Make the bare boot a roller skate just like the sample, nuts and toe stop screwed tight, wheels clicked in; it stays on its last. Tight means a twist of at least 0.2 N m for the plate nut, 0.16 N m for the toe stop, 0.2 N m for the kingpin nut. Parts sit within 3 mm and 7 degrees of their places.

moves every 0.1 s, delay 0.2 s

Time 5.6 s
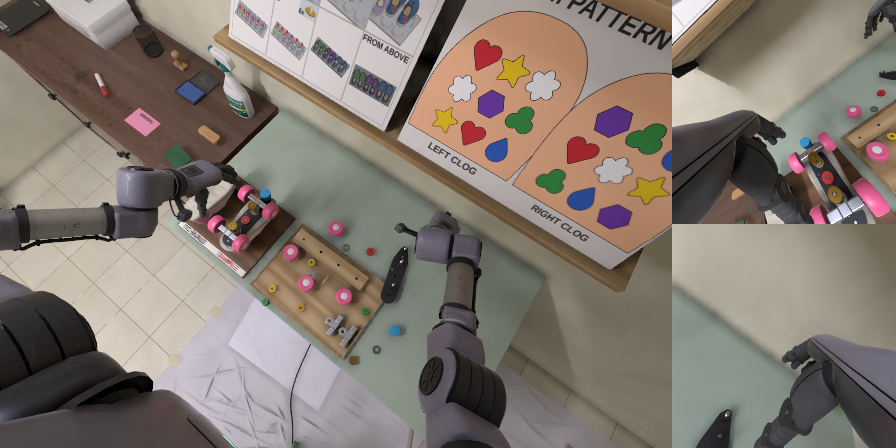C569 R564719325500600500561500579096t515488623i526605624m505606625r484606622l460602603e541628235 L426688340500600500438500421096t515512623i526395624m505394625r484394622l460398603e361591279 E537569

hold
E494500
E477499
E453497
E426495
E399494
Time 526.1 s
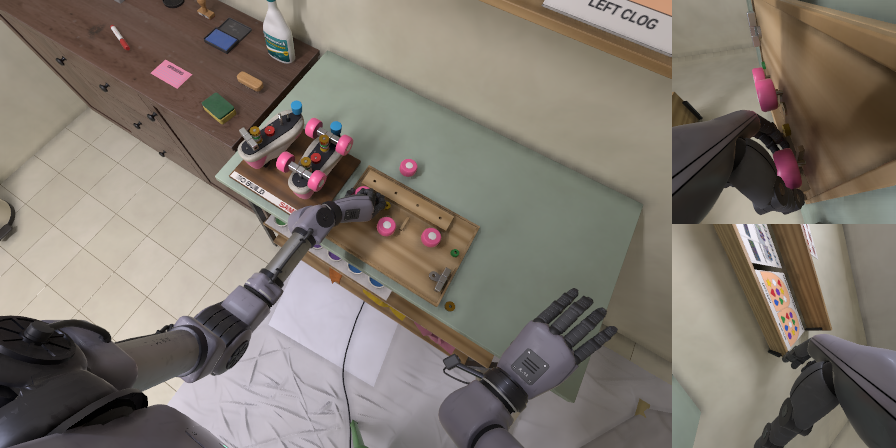C569 R593642259582544536518420557096t515488623i526605624m505606625r484606622l460602603e514646153 L522708350528547583405501532052t515487625i523420626m505420625r489460566l473463560e449650254 E533569

Lt500496500i499506500m500505500
Lt500496500i499506500m500505500
Lt500501500i500501500m500505500
Lm500505500
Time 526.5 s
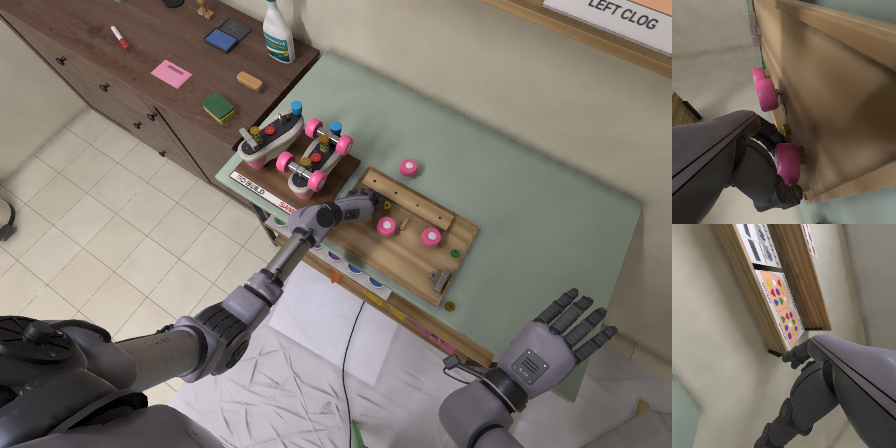C569 R593642259582544536518420557096t515488623i526605624m505606625r484606622l460602603e514646153 L522708350528547583405501532043t515483625i523425626m505426625r489460566l473463560e449650254 E533569

Lm500505500
Lt500499500m500505500
Lt500494499i500504499m500502499
Lt501488498i499507498m500503498r500500498l500500498
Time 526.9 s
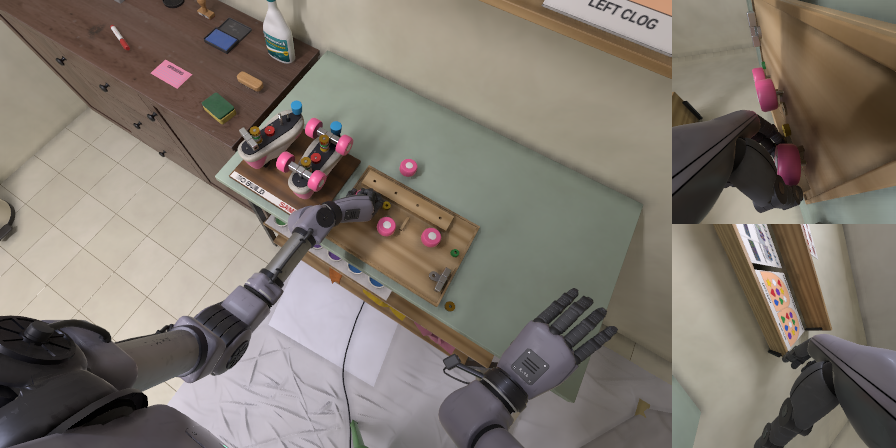C569 R593642259582544536518420557096t515488623i526605624m505606625r484606622l460602603e514646153 L522708350528547583405501532041t515485625i523425626m505432626r489460566l473463560e449650254 E533569

Li500506499r500500497
Lt501489498i500506499m500504498l500500497
Lt501488498i499507499m500505498r500500497
Lt501487498i499508498r500500497l500500498
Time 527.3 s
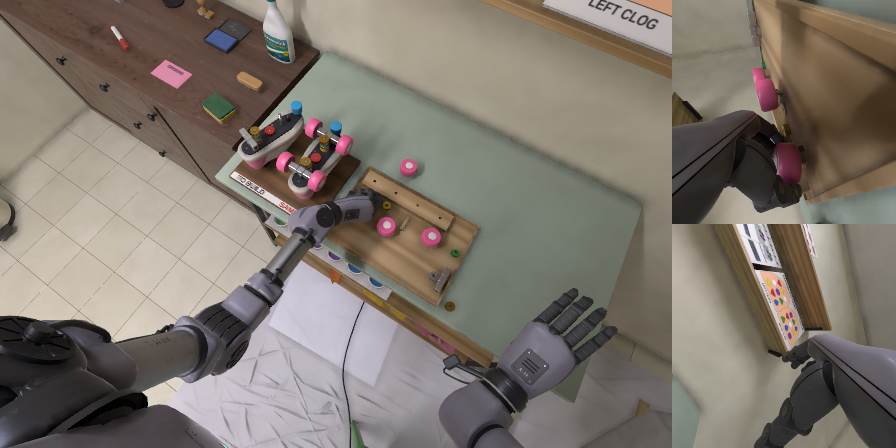C569 R593642259582544536518420557096t515488623i526605624m505606625r484606622l460602603e514646153 L522708350528547583405501532036t515481624i523427625m505433624r489460563l473463558e449650254 E533569

Lt501485498i499510499m500507499l500500498
Lr500499497l500500498
Lt502484497i499510498m500507498l500500498
Lt502483497i499511498m500508497r500499497l500499498
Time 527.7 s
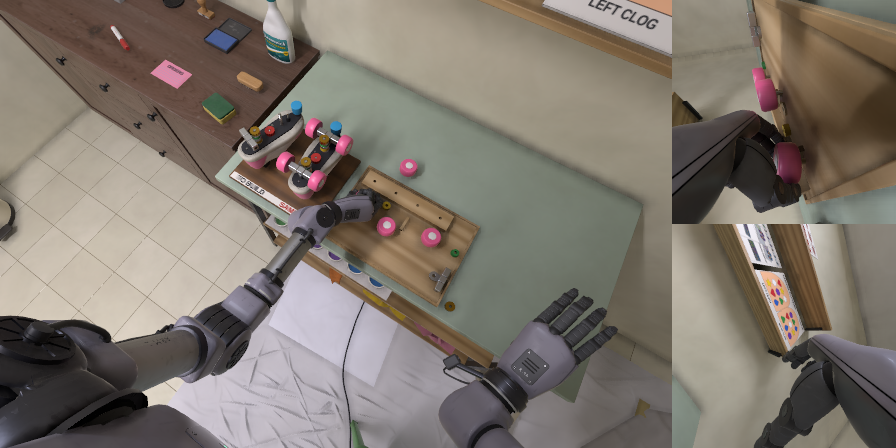C569 R593642259582544536518420557096t515488623i526605624m505606625r484606622l460602603e514646153 L522708350528547583405501532035t514481624i523428625m505434625r489460560l473463555e449650254 E533569

Ll500499498
L500496500t502482497r500499498l500499498
L500488500t502481496
L500479501i499511497r500499499l500499499
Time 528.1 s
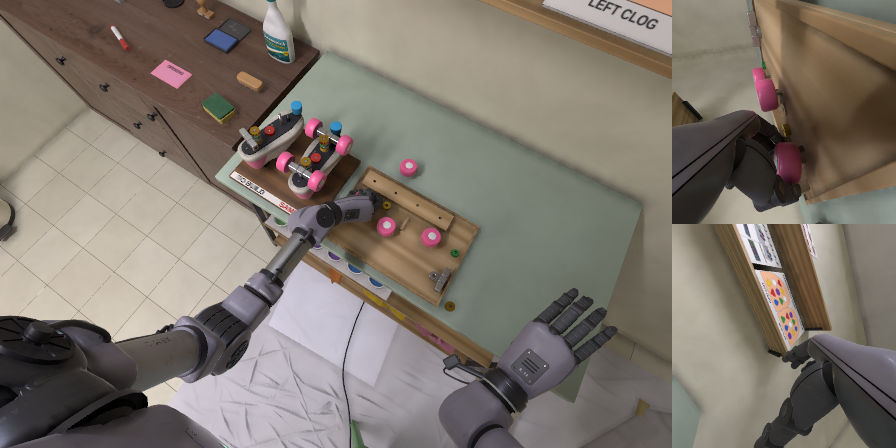C569 R593642259582544536518420557096t515488623i526605624m505606625r484606622l460602603e514646153 L521708350528547583405500532034t515481624i523428626m505435625r488459557l473462553e449650254 E533569

L499469503t502480496i499512497
L498460506t502479495m500508497r500499500l500499499
L496449509t502478495i499513497l500499499
L496443511
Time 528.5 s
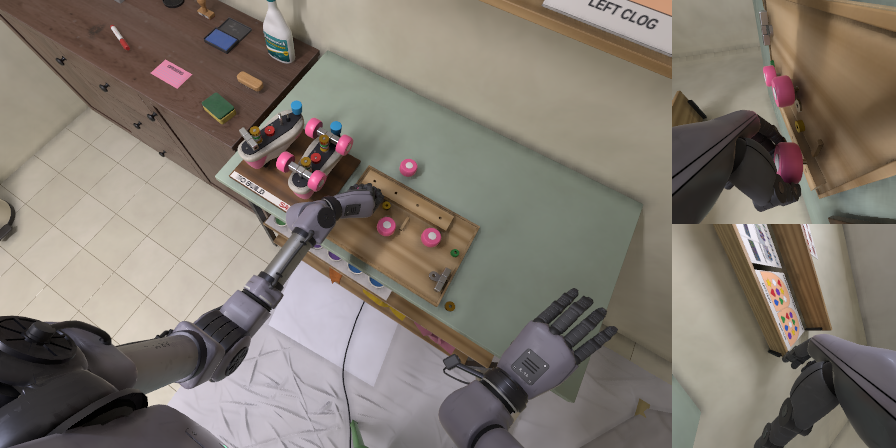C569 R593642259582544536518420557096t515488623i526605624m505606625r484606622l460602603e514646153 L521697351528547583405501532034t515480624i523429625m505435625r488458556l472461551e449651251 E533569

L496441511
L493445517
L488455527
L482470538
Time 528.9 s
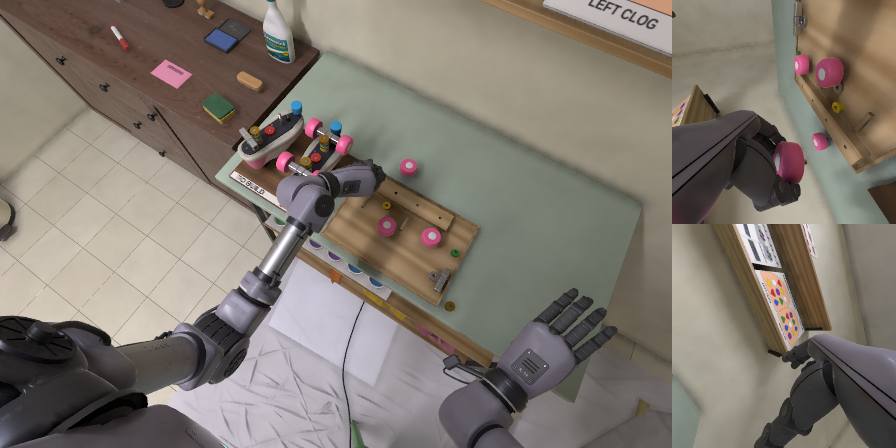C569 R593642259582544536518420557096t515488623i526605624m505606625r484606622l460602603e514646153 L519672356528547583405501532033t514480624i523429625m505436624r488457556l472460550e448650254 E533569

L476486548
L474497552
L474498553
L476498549t504479495m500506498
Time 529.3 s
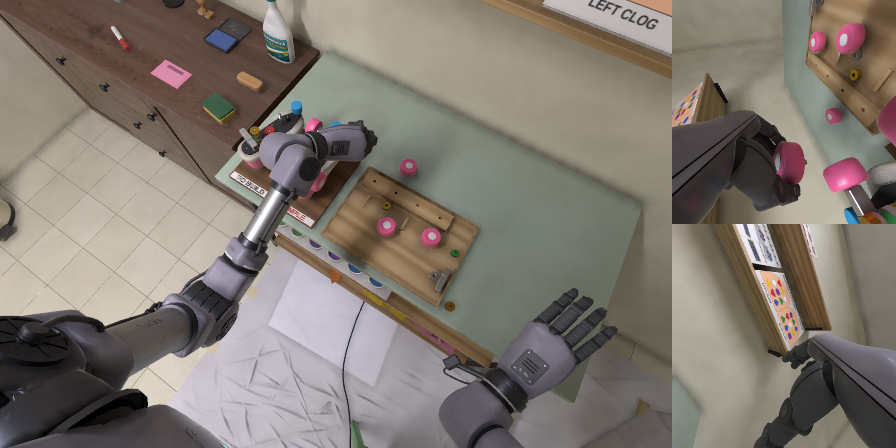C569 R593642259582544536518420557096t515488623i526605624m505606625r484606622l460602603e514646152 L510662374528548583405500532033t514480624i523429625m505436624r488457556l472460550e440646273 E533569

L480498540
L485499530
L490499520
L494500512
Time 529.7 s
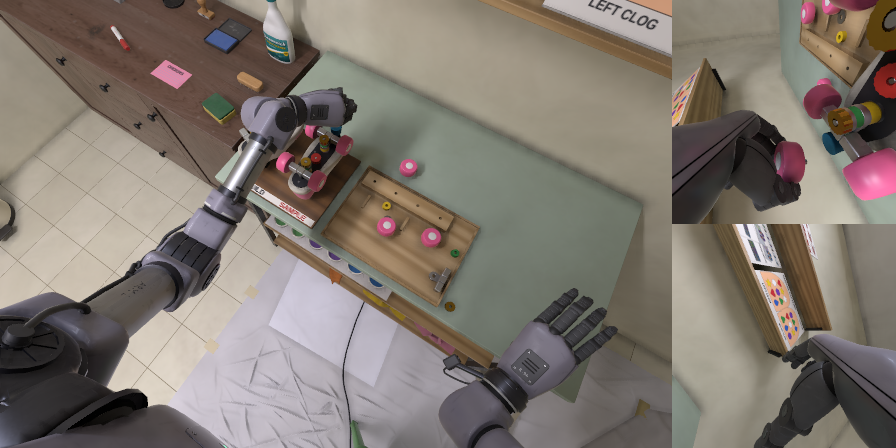C569 R593642259582544536518420557096t515488623i526605624m505606625r484606622l460602603e514646152 L501661394528547584405501532032t515480624i523428625m505437624r488457556l472460550e435637289 E533569

L497500504
hold
hold
hold
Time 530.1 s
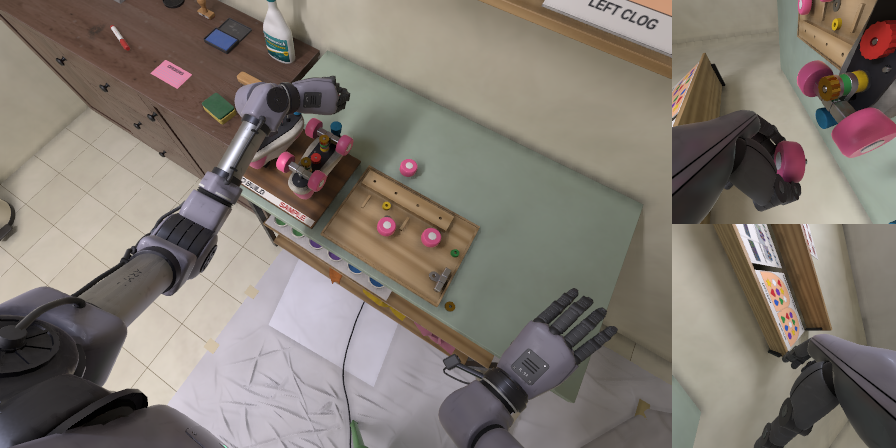C569 R593642259582544536518420557096t515488623i526605624m505606625r484606622l460602603e514646153 L499661398528547583405501532032t515480624i523428625m505437624r488457556l472460550e435635291 E533569

B501498503
B505491513
L501500500t502479495m500504499 B510481528
B515471542
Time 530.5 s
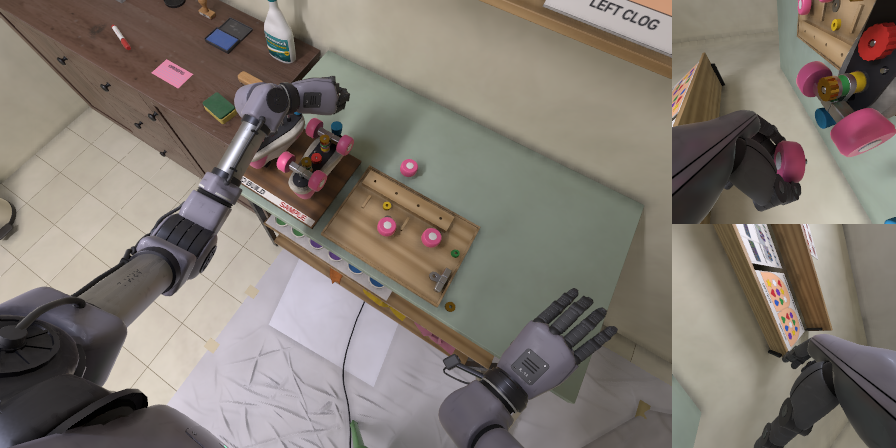C569 R599646262581544538517420557096t515488623i526605624m505606625r484606622l460602603e522650154 L502664399526547584405500530032t515480624i523428625m505437624r488457556l472460550e441639291 E533569

B519463553
B522458561
B525454568
B527451572
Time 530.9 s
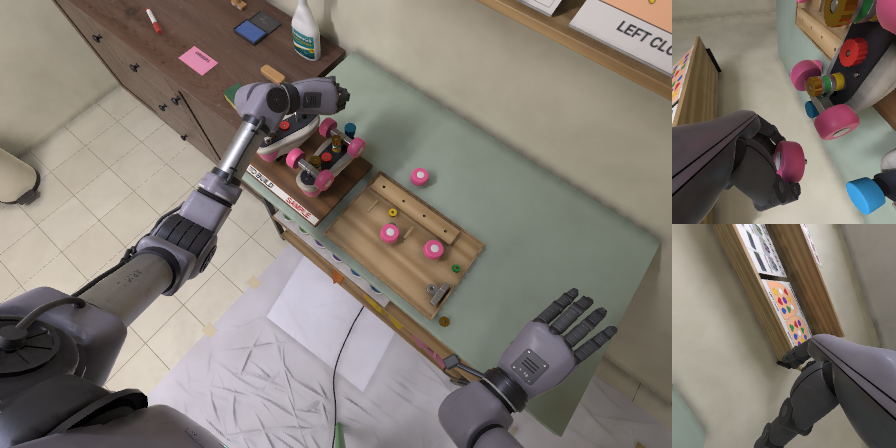C569 R592644265580544540515420558096t515488623i526605624m505606625r484606622l460602603e518649155 L491663399524547585404500527032t515479624i523428625m505436625r488457556l472460550e433638289 E533569

B527452571
B525454568
B522459561
B519465553
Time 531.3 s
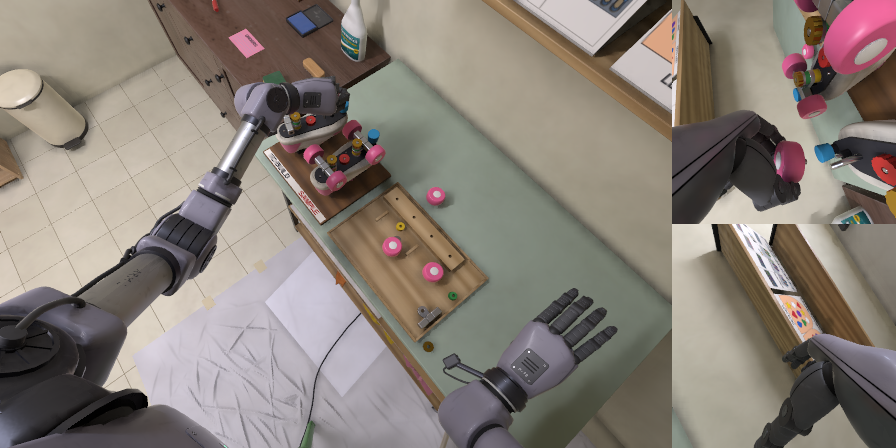C569 R595642264580544540515420558096t515488623i526605624m505606625r484606622l460602603e521646154 L494661398524547585404501527032t515479624i523428626m505437625r488457556l472460550e436635288 E533569

B514474539
B509482527
B504492512
hold
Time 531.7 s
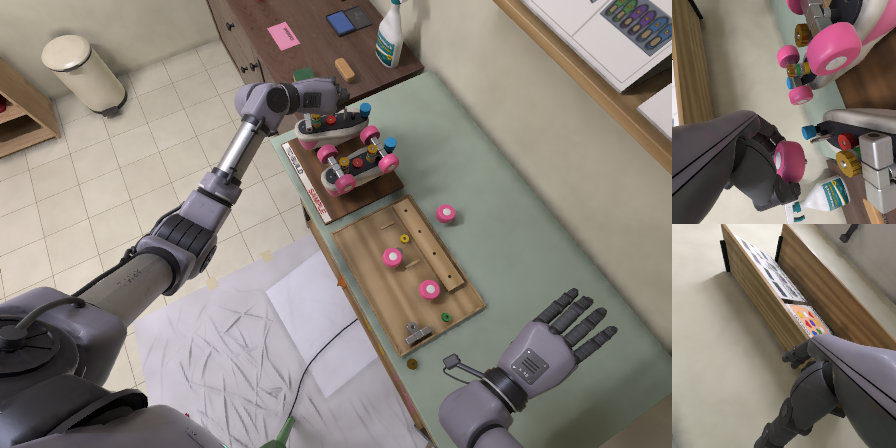C569 R595644264581544538517420557096t515488623i526605624m505606625r484606622l460602603e518648155 L499663400527547584405501530032t515479624i523428626m505437625r488457556l472460550e437638292 E533569

hold
hold
hold
hold
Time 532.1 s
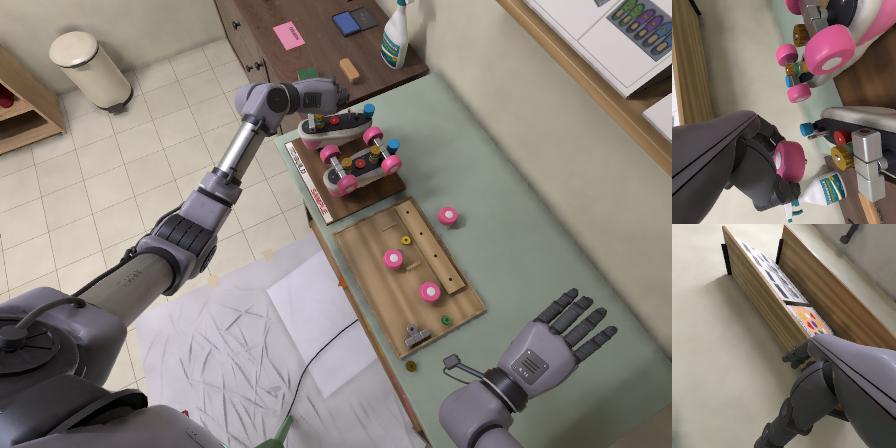C569 R594644262582544536518420557096t515488623i526605624m505606625r484606622l460602603e516648155 L500663400528547584405500532032t514479624i523428626m505437625r488457556l472460550e437638293 E533569

hold
L500500499498497500500
L500500498497493499500
L501499497495488499500
L500499497493484499500
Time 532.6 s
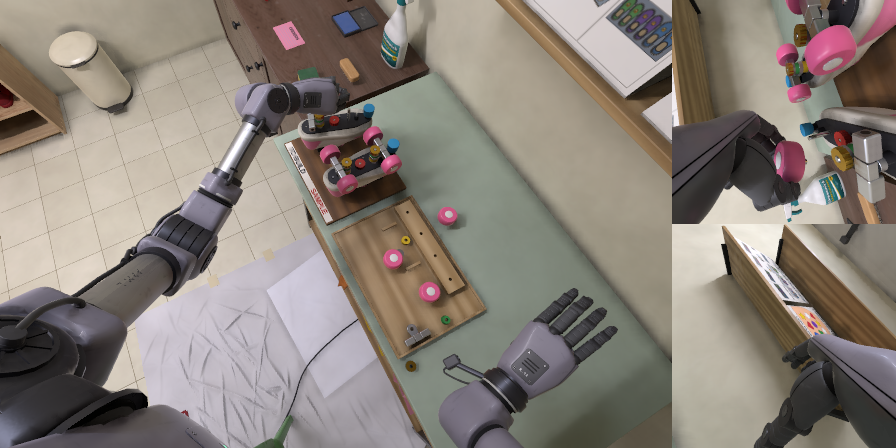C569 R594644262582544536518420557096t515488623i526605624m505606625r484606622l460602603e516648155 L500663400525549584404501528032t514479624i523428626m505437625r488457556l472460550e438639292 E533569

L501499497491480498500
L501499496489476498500t504480495i499515496
L501497496489474498500
L500497496489474498500
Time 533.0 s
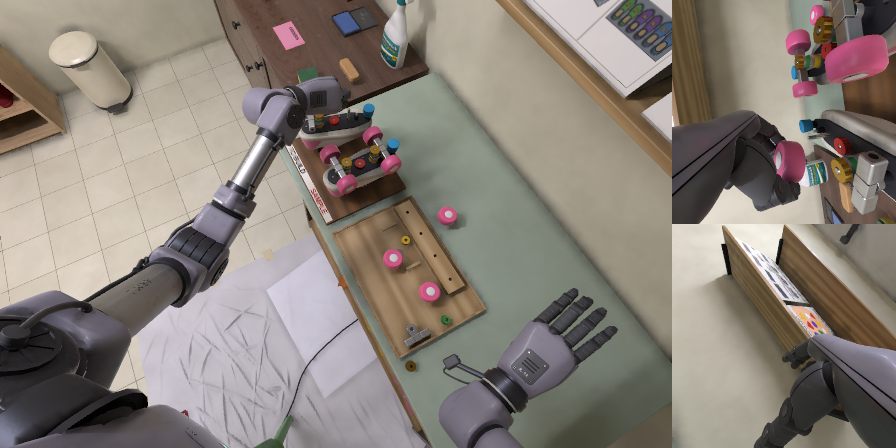C569 R594644262582544536518420557096t515488623i526605624m505606625r484606622l460602603e516648155 L499663399505559581400505502032t514479624i523428626m505437625r488457556l472460550e446642286 E533569

L500498497489474498500
L500498497489474499500
L500498497489475498500
L500498497489474497500
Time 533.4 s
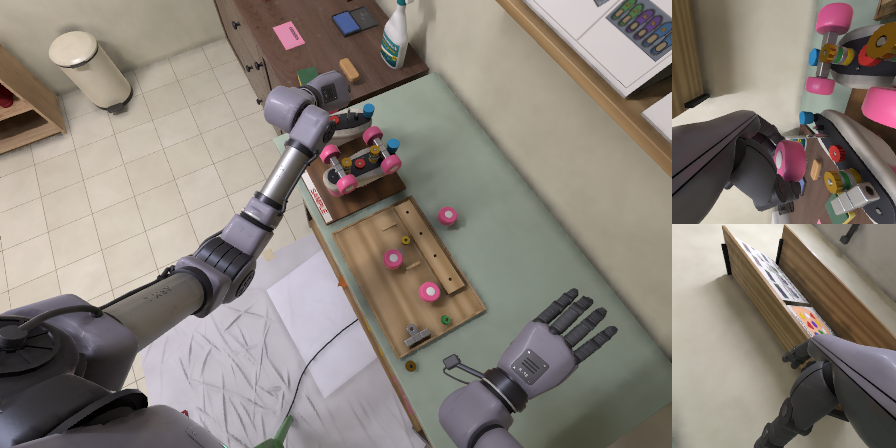C569 R594644262582544536518420557096t515488623i526605624m505606625r484606622l460602603e516648155 L498663396479572566407506464031t516479624i523428625m505438624r488457556l472460550e458641284 E533569

L499499498490474496500
L498499498490474494500
L498499497491474494500
L497498498491474494500
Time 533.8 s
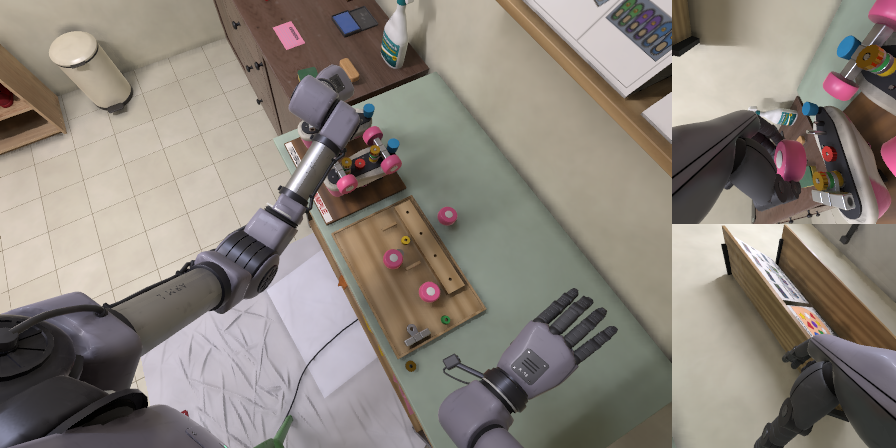C569 R594644262582544536518420557096t515488623i526605624m505606625r484606622l460602603e516648155 L497663394462583542428502430031t516478624i523428625m505438624r488457556l472460550e467636287 E533569

L497499498491474493500t502481495m500502499
L497499498491475493500
L497499497493475492500
L496499497495475491500
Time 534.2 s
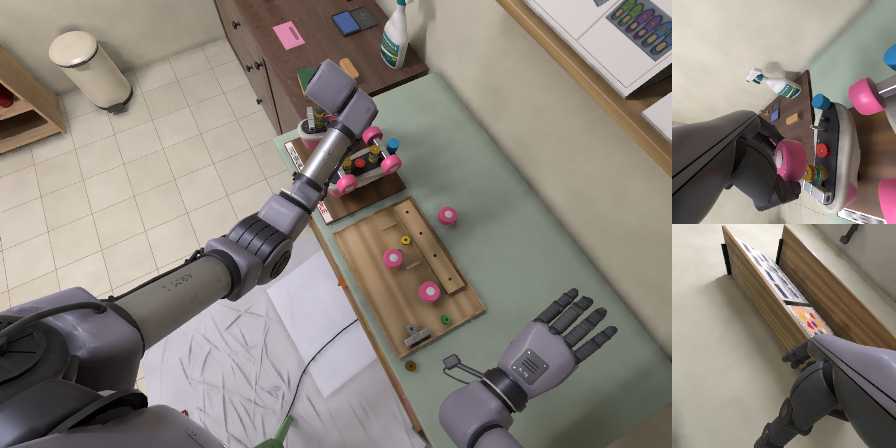C569 R594644262582544536518420557096t515488623i526605624m505606625r484606622l460602603e516648155 L495663392460591514461497408031t515478624i523428625m505438624r488457556l472460550e472630293 E533569

L496499497496475490500
L496499496497475490500
L495499496499475490500
L495499496501475489500
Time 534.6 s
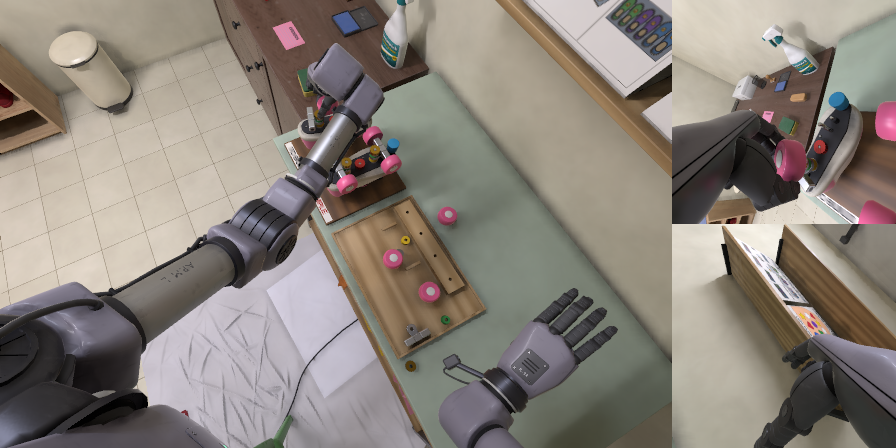C569 R594644262582544536518420557096t515488623i526605624m505606625r484606622l460602603e516648155 L494663390473596493498493400031t515478624i523428625m505437624r488457556l472460550e473626296 E533569

L495499495504475490500
L495500494505474490500
L495501494506475491500
L495500494506475491500
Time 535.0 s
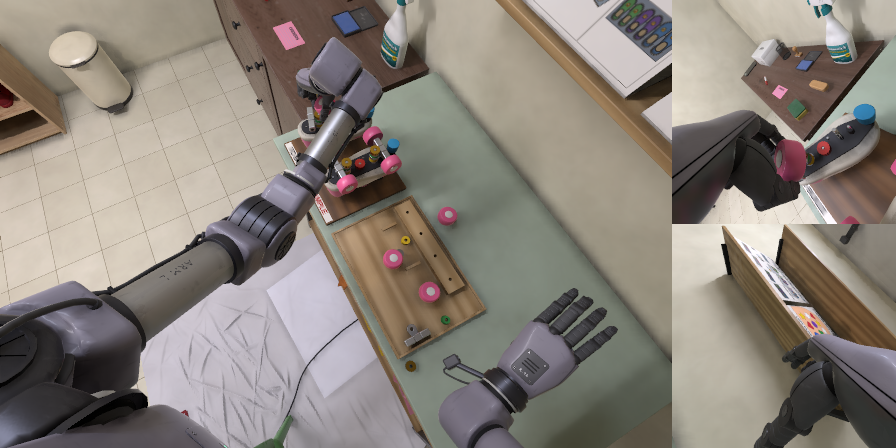C569 R594644262582544536518420557096t515488623i526605624m505606625r484606622l460602603e516648155 L493662387493599490535493407031t515478624i523428625m505437624r488457556l472460550e472628295 E533569

L496500494506475491500
L496500494506475491500
L496500493507475492500
L496500492509475493500
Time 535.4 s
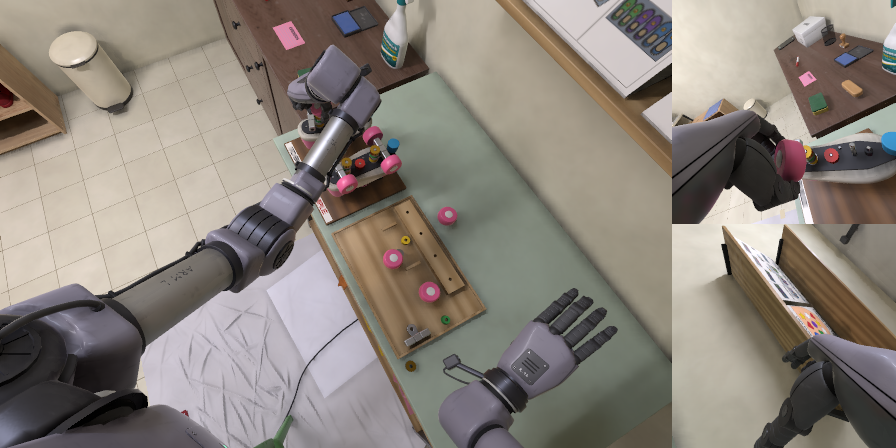C569 R594644262582544536518420557096t515488623i526605624m505606625r484606622l460602603e516648155 L491663385509600500567494426031t515478624i523428625m505437624r488457556l472460550e472630293 E533569

L497501492509475494500
L497501493510475494500
L497500494510475494500
L497501492510475494500
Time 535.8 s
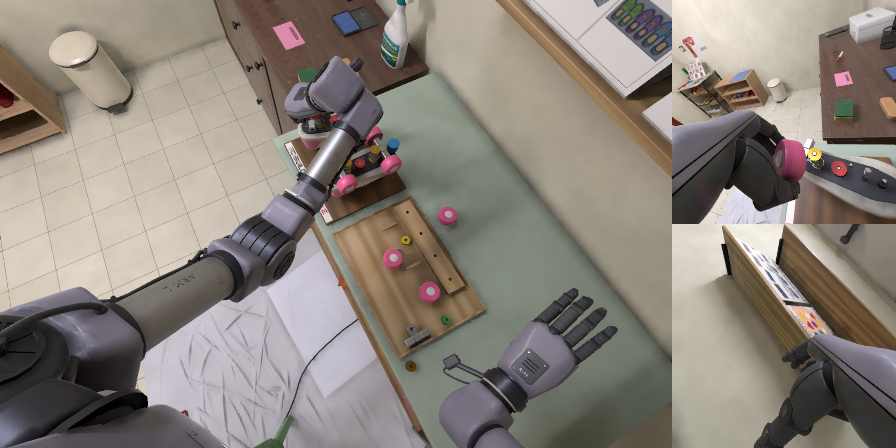C569 R594644262582544536518420557096t515488623i526605624m505606625r484606622l460602603e516648155 L490663383517597519589493455030t515478624i523428625m505437624r488457556l472460550e472633289 E533569

L498501493510475494500
L498501493509476495500
L499500495508479495500
L499500496507483496500
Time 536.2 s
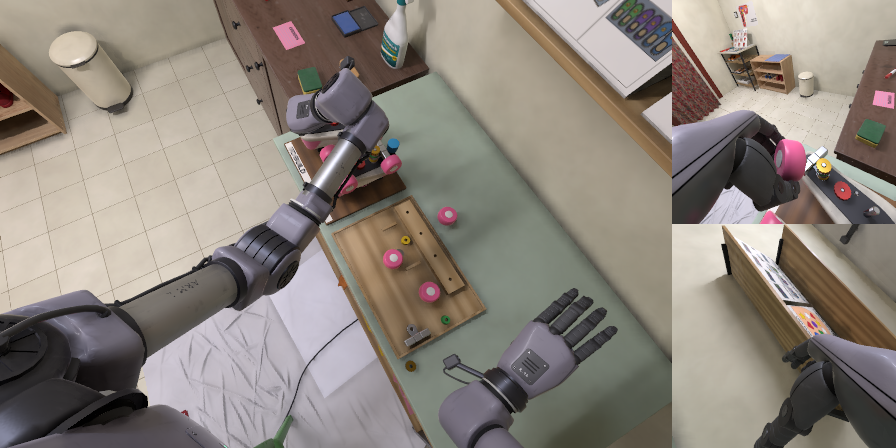C569 R594644262582544536518420557096t515488623i526605624m505606625r484606622l460602603e516648155 L489663380514591540599489490030t515478624i523428625m505437624r488457556l472460550e475633286 E533569

L499500497505488497500
L499500498503492498500
hold
L500500500500499500500
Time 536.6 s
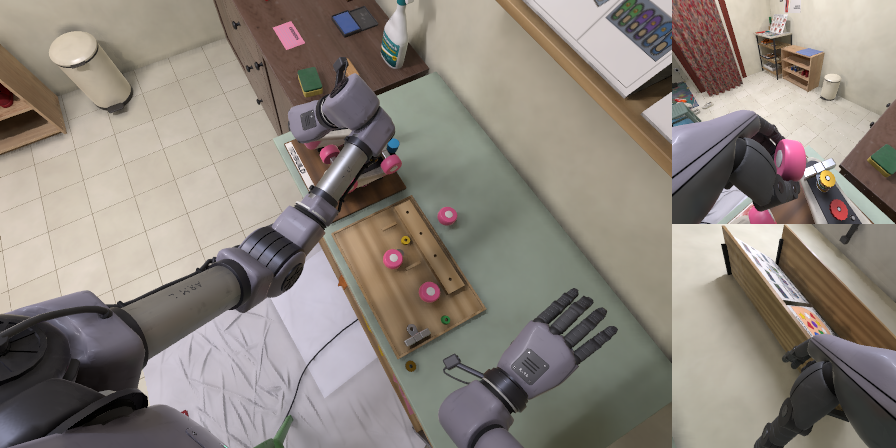C569 R594644262582544536518420557096t515488623i526605624m505606625r484606622l460602603e516648155 L488663379509586551598483512030t515478624i523428625m505437624r488457556l472460550e476633286 E533569

hold
hold
L500508500
L500517499
